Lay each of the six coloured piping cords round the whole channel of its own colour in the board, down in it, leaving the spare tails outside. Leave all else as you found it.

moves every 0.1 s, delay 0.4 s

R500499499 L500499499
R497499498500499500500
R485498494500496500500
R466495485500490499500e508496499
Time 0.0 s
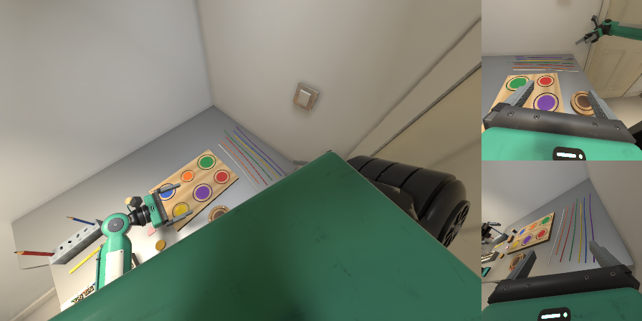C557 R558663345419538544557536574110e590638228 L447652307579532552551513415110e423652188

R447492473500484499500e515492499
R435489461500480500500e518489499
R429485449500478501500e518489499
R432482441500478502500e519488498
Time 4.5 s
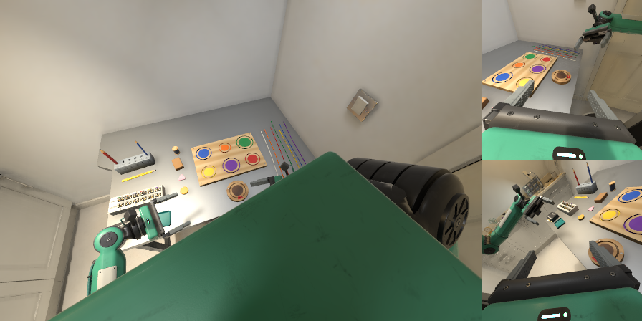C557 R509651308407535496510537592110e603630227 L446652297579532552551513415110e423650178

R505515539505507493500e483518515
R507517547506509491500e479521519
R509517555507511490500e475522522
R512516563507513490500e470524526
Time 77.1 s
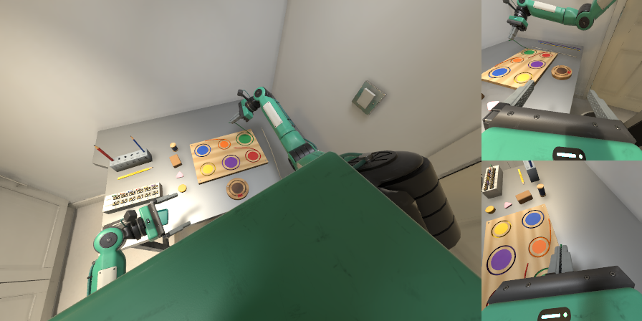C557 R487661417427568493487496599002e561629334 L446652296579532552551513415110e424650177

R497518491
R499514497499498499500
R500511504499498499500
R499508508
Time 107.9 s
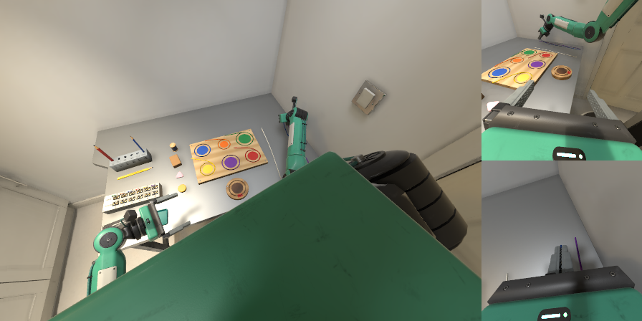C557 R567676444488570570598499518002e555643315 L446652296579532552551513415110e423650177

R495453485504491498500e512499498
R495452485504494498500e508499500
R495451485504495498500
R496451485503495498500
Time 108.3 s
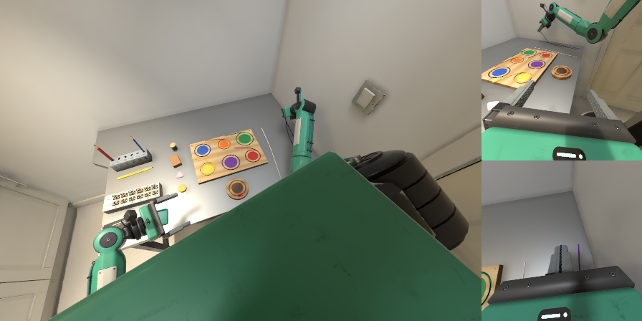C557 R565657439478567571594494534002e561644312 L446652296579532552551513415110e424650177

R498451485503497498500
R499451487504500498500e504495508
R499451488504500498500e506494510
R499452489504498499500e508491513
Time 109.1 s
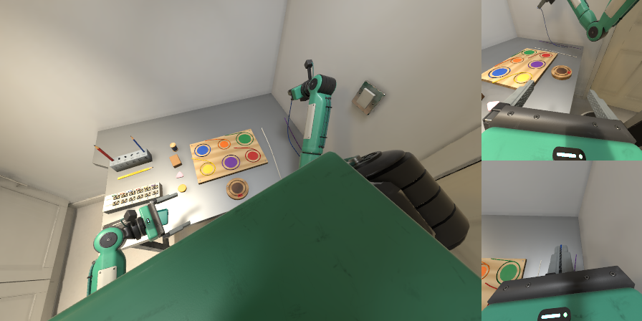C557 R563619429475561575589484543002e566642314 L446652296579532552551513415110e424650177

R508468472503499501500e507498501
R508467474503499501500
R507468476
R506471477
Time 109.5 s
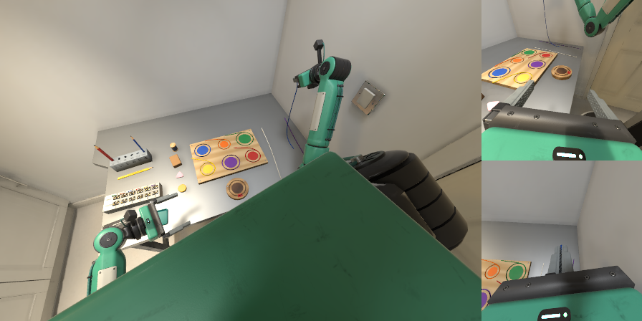C557 R564600422473557578588482544002e569639320 L446652296579532552551513415110e424650177

R502472475500496500500
R498475473500492500500
R490480479500488500500
R482486488500486500500
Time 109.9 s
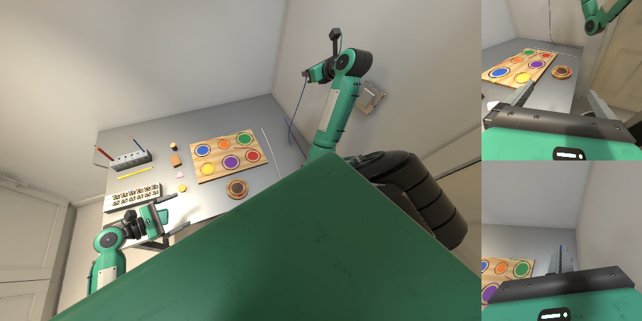C557 R567588413472554579588482544002e571637322 L446652296579532552551513415110e423650177

R475493492499485500500e502494508
R470498492500484500500e508497501
R466501490500482500500e517498495
R462501487500481500500e524496493
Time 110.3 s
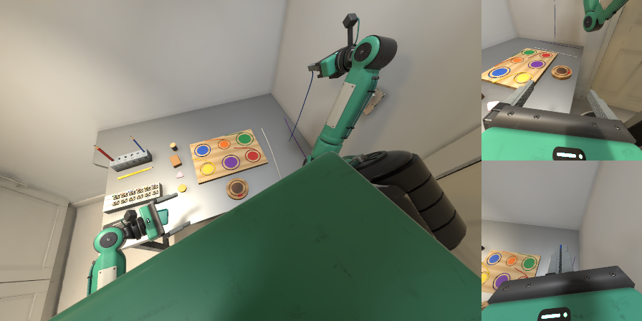C557 R566578404464554576583482552002e573633326 L446652296579532552551513415110e423650177

R457500486500480500500e528494494
R453500486500480501500e514494501
R451500486500480501500e500495506
R450499485500481501500e503493507
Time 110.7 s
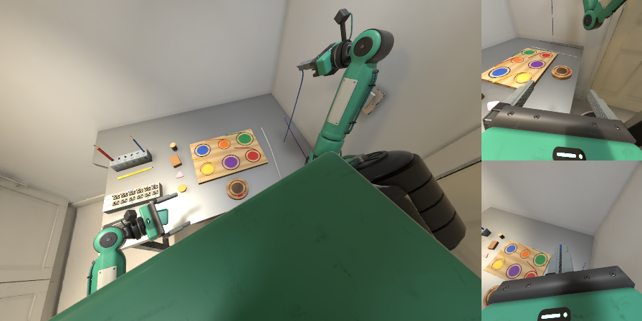C557 R554577401448555566569482570002e577631327 L446652296579532552551513415110e424650177

R450498484500481500500e502491510
R452499484500481500500
R452499486500485501500
R451499487500489501500
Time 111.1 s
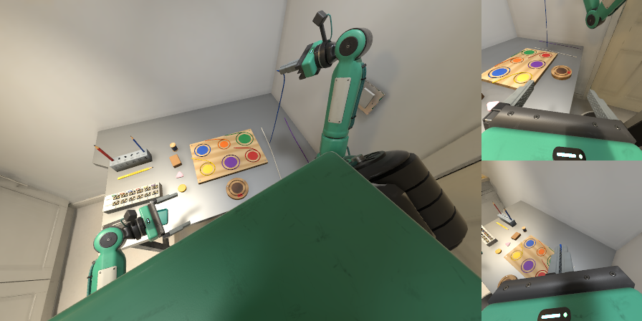C557 R535577396432555548547482587002e583629327 L446652296579532552551513415110e423650177

R452498487501491500500
R453498487501492500500
R453498487500492501500
R453499487500492501500
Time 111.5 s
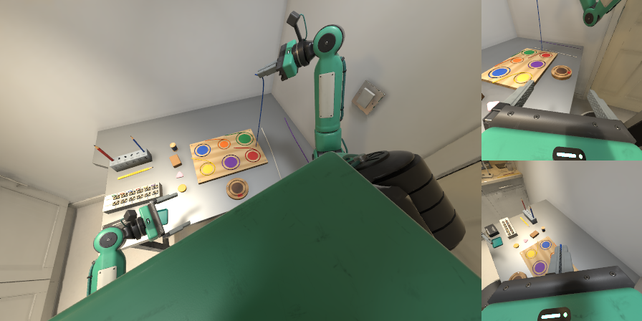C557 R514578391422555529523482596002e581626332 L446652296579532552551513415110e423650177

R454499487500492500500
R454499487500492500500
R454498488500492500500
R454499488500492500500e465497506
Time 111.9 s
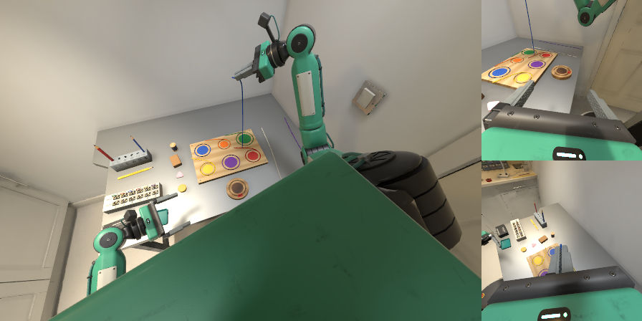C557 R494577386419555520511482598002e571625336 L446652296579532552551513415110e424650177

R458499488500493501500
R462499489500493501500
R467498490501492500500
R472498491501492500500
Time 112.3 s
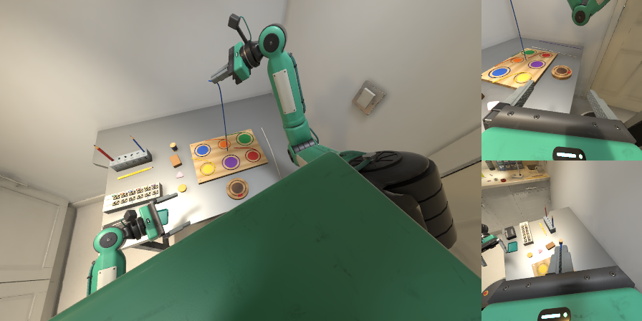C557 R475577382417555510500482598002e559624340 L446652296579532552551513415110e424650177

R477499493
R481499494
R486499495
R490500499
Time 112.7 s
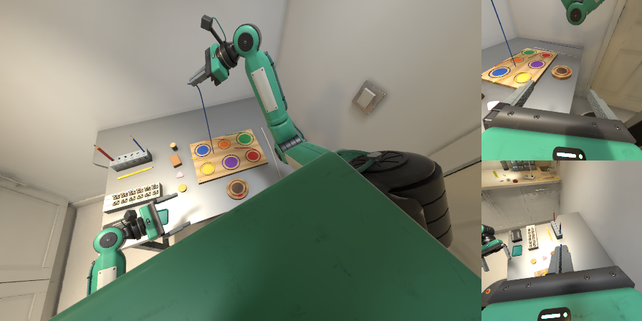C557 R458577378416555500489482598002e546622342 L447652296579532552551513415110e424650177

R495504510
R499508522
R502511529
R504511531
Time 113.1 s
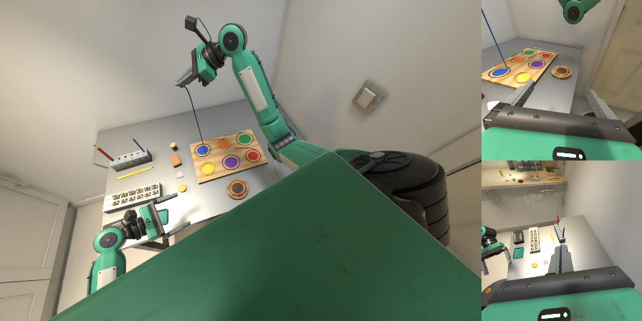C557 R449577376416555497485482597002e541621343 L447652296579532552551513415110e424650177

R508510531
R511509532500500500500
R513508531
R513506529
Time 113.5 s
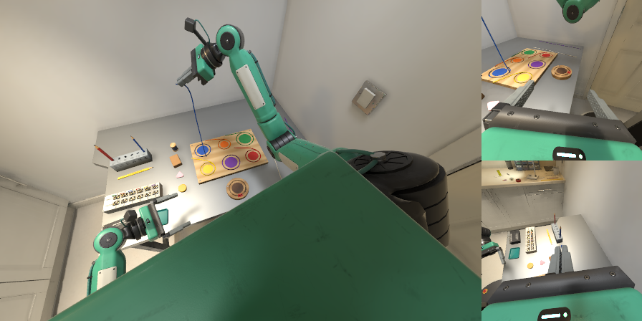C557 R448581383416555497485482597002e540620344 L446652296579532552551513415110e424650177

R511503524
R508501519
R503499515
R498498513
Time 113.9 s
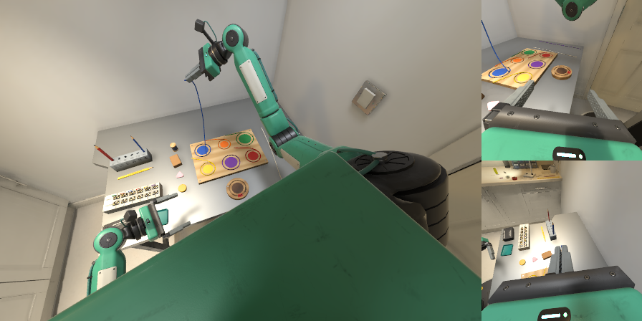C557 R452585397416555497484482597002e543617346 L447652296579532553551513415110e424650177

R490498512
R483500511
R477500507
R474501500
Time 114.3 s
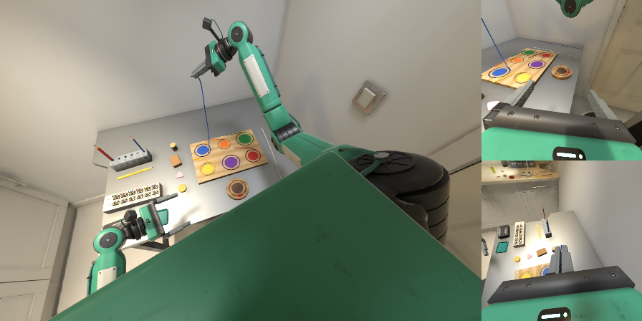C557 R455586406416555497484482597002e543614348 L446652296579532552551513415110e424650177

R473500490
R474501481
R477501480
R480501486
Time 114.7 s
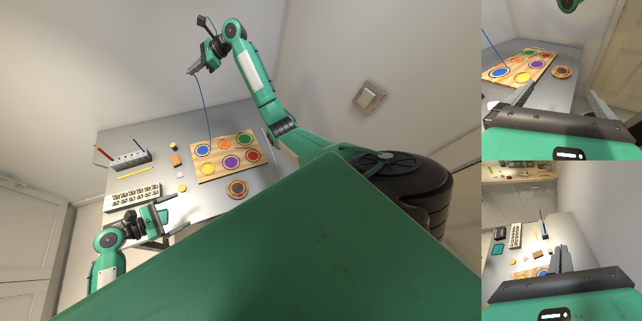C557 R449587411416555496484482597002e538610350 L447652296579532552551513415110e424650177

R485502500
R489503512
R495501512
hold
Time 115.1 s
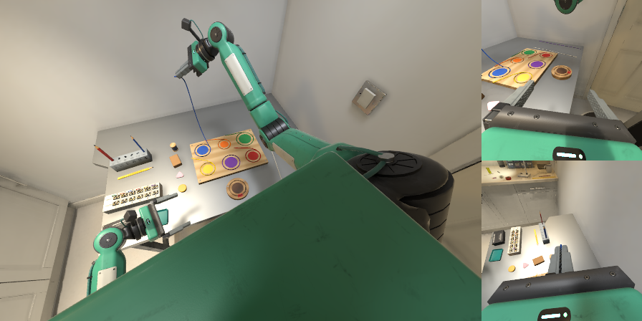C557 R438587406416555497485482597002e532611349 L447652296579532552551513415110e424650177

hold
R501499498
hold
hold
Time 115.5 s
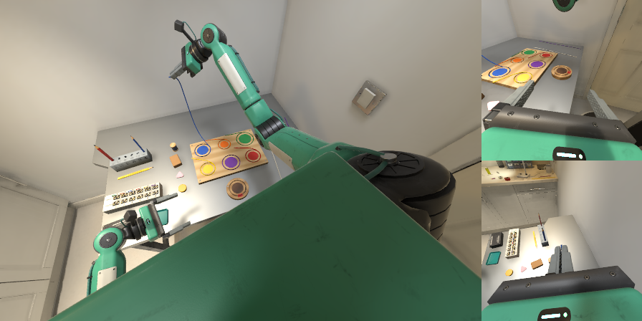C557 R433589408416555496484482597002e528608349 L447652296579532552551513415110e424650177

hold
R502499499
R502499499
hold
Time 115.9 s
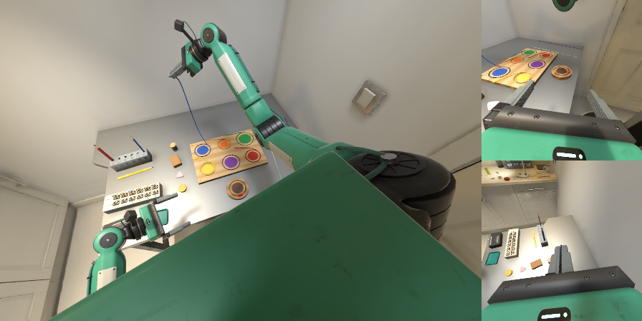C557 R433588409416555497485482597002e528609349 L447652296579532552551513415110e424650177

hold
R500499499
R498501498
R496503497
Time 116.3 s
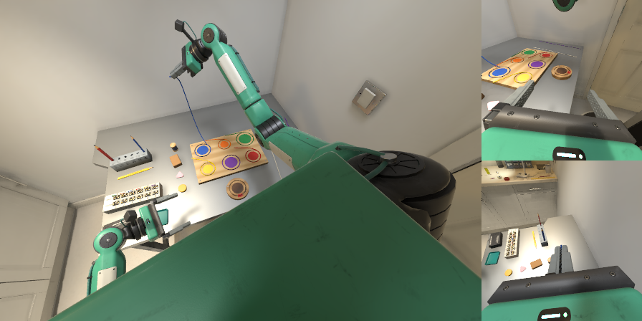C557 R433589409416555497485482597002e528609349 L447652296579532552551513415110e424650177

R495504496
R493503495
R491503492
R490503489
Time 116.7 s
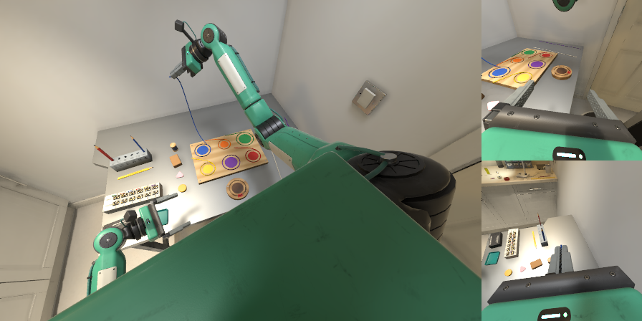C557 R432589409416555497485482597002e528609349 L447652296579532552551513415110e424650177

R490502487
R492501485
R495501483500500499500
R498501481
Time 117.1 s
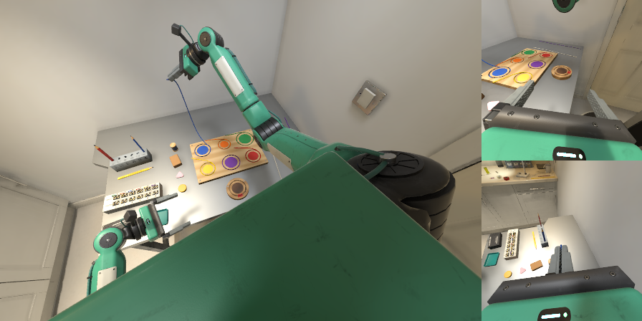C557 R429591406416555497485482597002e526610347 L447652296579532552551513415110e424650177

R500501480
R500503480
R498506480499500500500
R495509480
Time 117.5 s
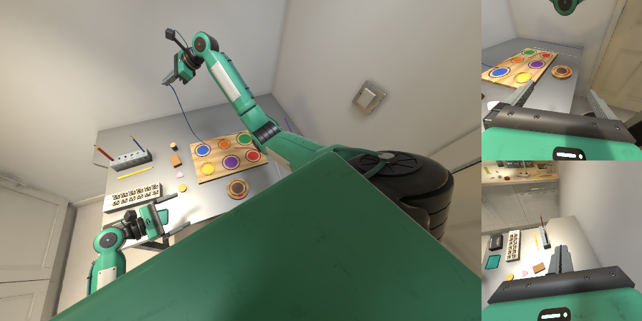C557 R426592401417555497485482597002e525612346 L447652296579532552551513415110e424650177

R495511479
R496510477
R500509474
R504508472
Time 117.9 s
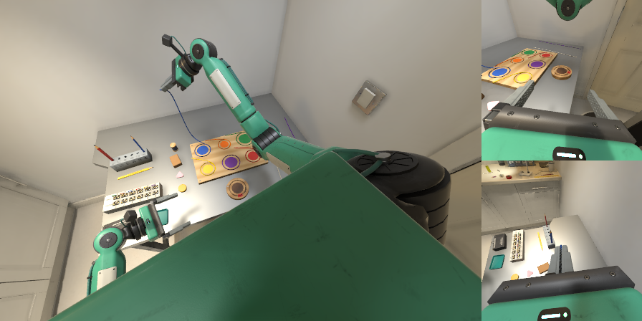C557 R425594393417555497485482597002e526617342 L447652296579532552551513415110e424650177

R509509472
R513510472499499499500e515514489
R516513475
R519516479499499499500
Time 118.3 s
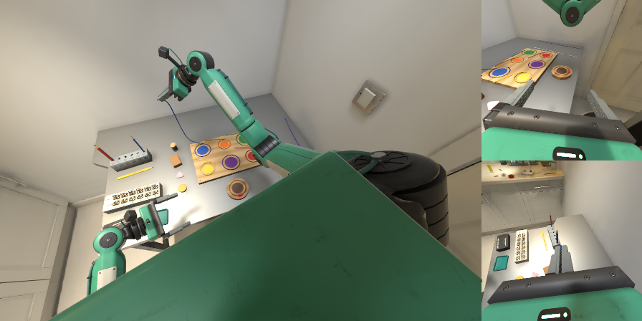C557 R423599383417555497485483597002e527624336 L447652296579532552551513415110e424650177

R521518482499500499500
R524517485499500498500
R526518490
R528518494499499499500
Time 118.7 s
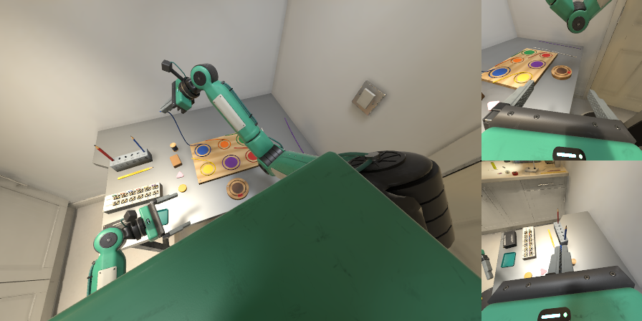C557 R428603373417556496484483597002e533630332 L447652296579532552551513415110e424650177

R528519499499500498500
R528518504499500498500
R525517509
R523516513499500499500
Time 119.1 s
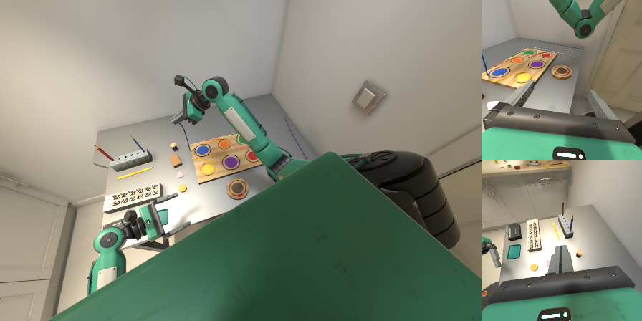C557 R438612367419558496484485598002e545637325 L447652296579532552551513415110e424650177

R519515517499500498500
R516515520499500498500
R511515522499500498500
R508515522
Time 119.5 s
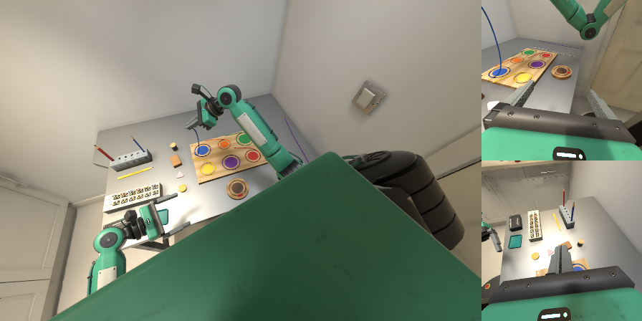C557 R448619368420559495484486598002e552639323 L446652296579532552551513415110e424650177

R504514523499500499500
R501514523499500498500
R498515523
R496517522500500498500
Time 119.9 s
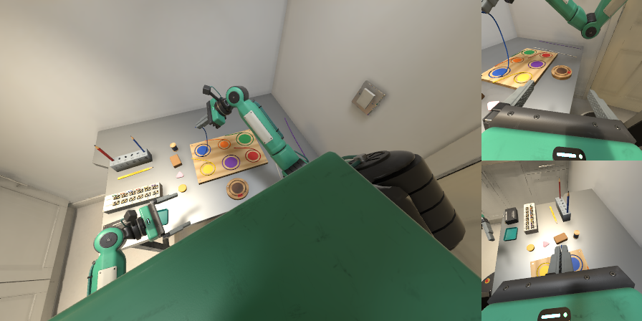C557 R455627378421561493483489598002e556638324 L446652296579532552551513415110e424650177

R492518522
R489519521500501499500
R486519519499501499500
R484519516499500498500
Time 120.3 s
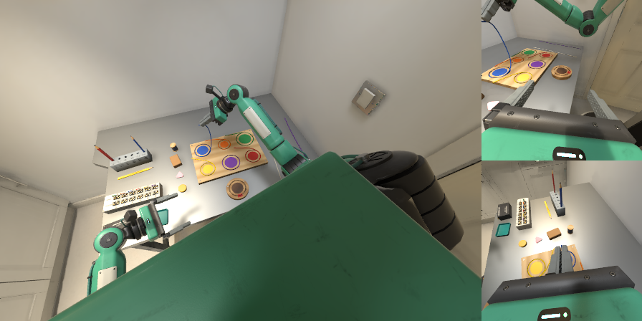C557 R456633387422563492482491598002e555636327 L446652296579532553551513415110e424650177

R481517514500500498500
R478517510500501498500
R476517506
R474516503499500499500
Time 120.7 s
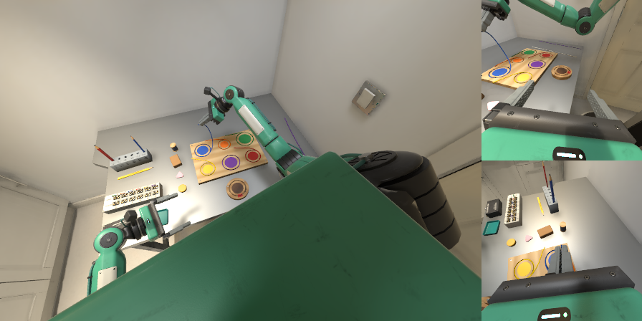C557 R451641396423564491482492598002e549633331 L446652296579532553551513415110e424650177

R475517498499500498500
R475517494
R477519489500500499500
R479519487500500499500
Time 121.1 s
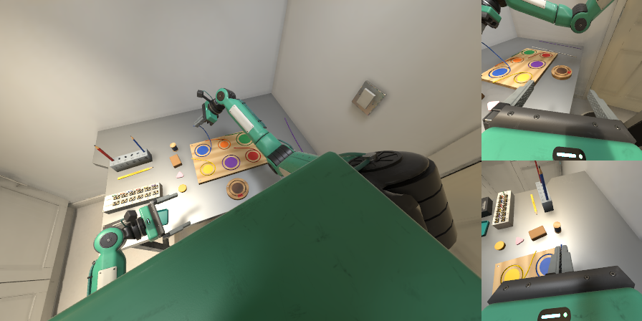C557 R442649401425566491482494598002e540630333 L447652296579532552551513415110e424650177

R483520484499500498500
R486520484
R489520485499500499500
R491519486499500499500
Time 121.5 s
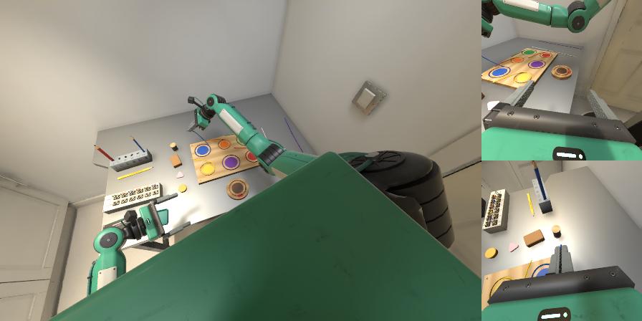C557 R432657399426567490482495598002e531628333 L447652296579532552551513415110e424650177

R494519487499500498500
R497518488
R499515496500500498500
R499512504499500499500
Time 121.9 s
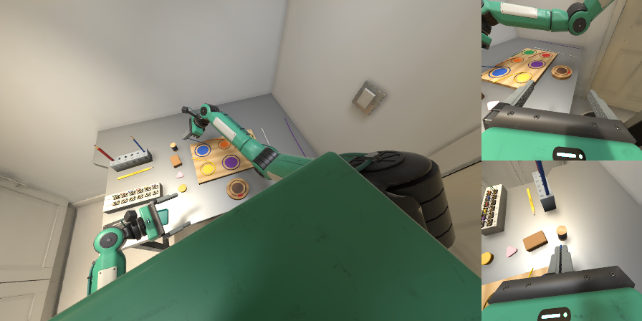C557 R425666393428568489482497598002e527630329 L447652296579532552551513415110e424650177

R498508510499500499500
R499508510
R499507507
R499509503
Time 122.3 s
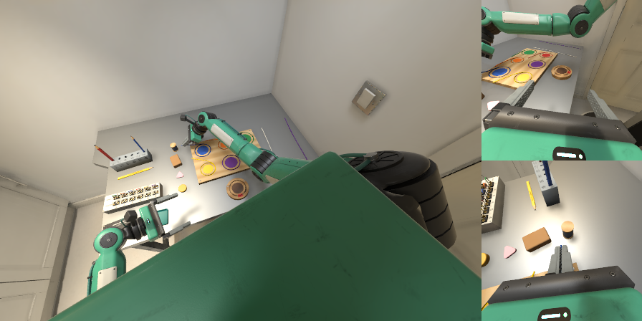C557 R423674389430570488482498598002e525631327 L447652296579532552551513415110e424650177

R499507501
R499504501
R500502500
hold
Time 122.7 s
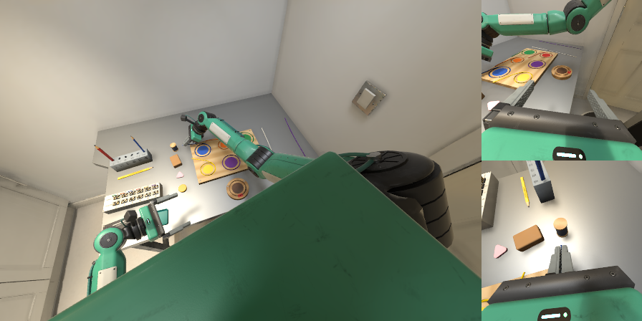C557 R422678393430571487481500598002e521628330 L447652296579532552551513415110e424650177

hold
hold
hold
hold
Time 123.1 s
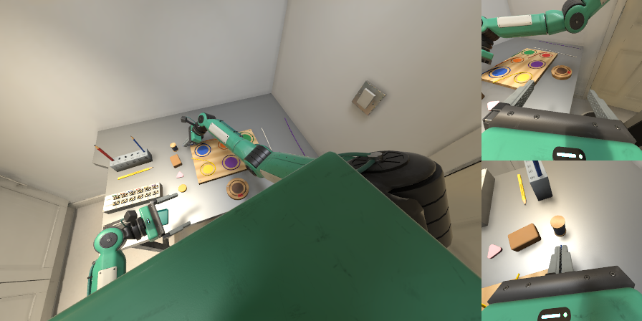C557 R421680394430571487481499598002e519627330 L447652296579532552551513415110e424650177

hold
R502498499
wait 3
R501499499500500500513
hold
hold
